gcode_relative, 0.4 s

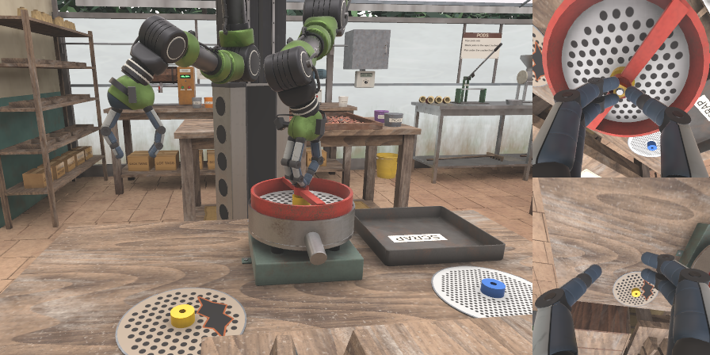R 196 -513 1032, 0 0 -100, 27 96 0, 50, tips 0 -34 146, 12 33 147, -12 33 147. L 404 -227 968, 1 -9 -100, -13 99 -9, 7, tips 0 13 144, 12 -11 145, -12 -9 146. Base. Camera 1016 -774 1189, -78 57 -26, 59 81 0

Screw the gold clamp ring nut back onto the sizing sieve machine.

T2 G91 G1 X1.8 Y-0.8 Z0.2 A0.3 B0.2 C-49.0 S0.0
